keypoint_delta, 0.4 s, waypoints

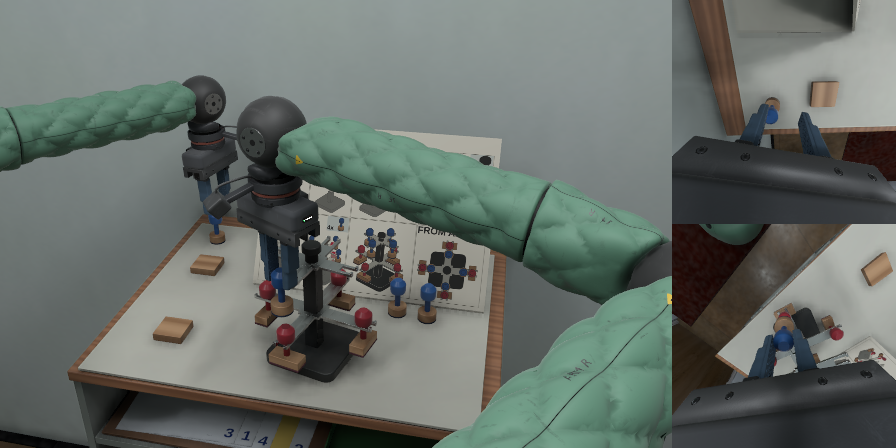R -82 521 818, 0 100 -1, -74 0 67, 25. L -241 618 1235, 5 100 -4, -46 -1 -89, 43. Camera 726, -1 48 88, 100 1 0

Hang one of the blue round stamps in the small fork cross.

R501500503481499517518499483 L493504522488501508488500508
